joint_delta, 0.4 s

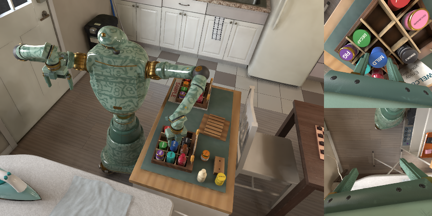R joints 135 56 -89 118 -107 139 -165, 331 -245 337, 0 0 -100, 0 100 0, 110. L joints -36 121 25 104 130 -77 74, 441 405 104, 0 1 -100, -42 91 0, 45. Torso joints 361. Base. Camera 1227 354 1149, -71 -3 -70, -11 99 6

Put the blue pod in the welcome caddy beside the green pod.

R500500500500500500500500 L451502500497458554491498 B500500500
